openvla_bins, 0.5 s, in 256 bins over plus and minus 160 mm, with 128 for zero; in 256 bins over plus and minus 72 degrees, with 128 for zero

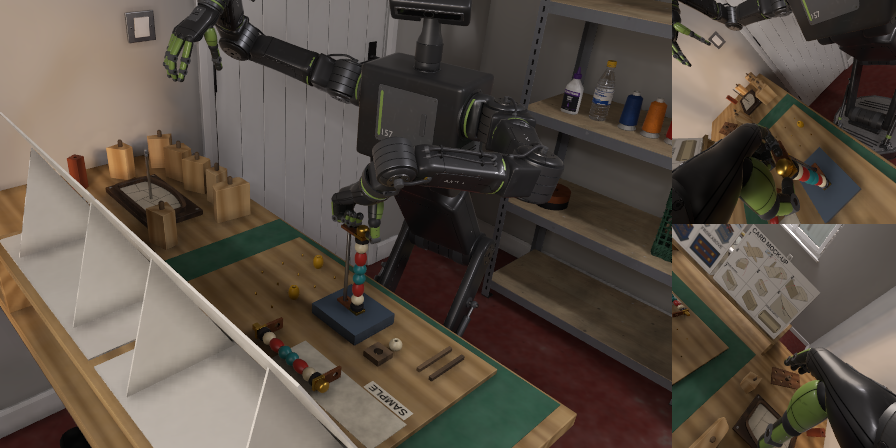R -309 -347 1406, -4 86 50, -61 37 -70, 96, tips 15 -12 123, 21 106 124, 4 106 125, -13 107 122, -28 104 102. L 47 21 1170, -4 87 49, 49 44 -75, 19, tips 17 -23 106, 17 -71 108, 6 -44 74, -10 -41 65, -22 -40 59. Base. Camera 817, 5 -87 -50

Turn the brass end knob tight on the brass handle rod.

129 128 128 128 128 128 255 128 128 128 128 128 128 128 128 128 128 128 128 128 128 128 130 129 127 132 45 81 51 128 128 128 128 128 128 128 128 128 128 128 128 127 129 128 128 128 128
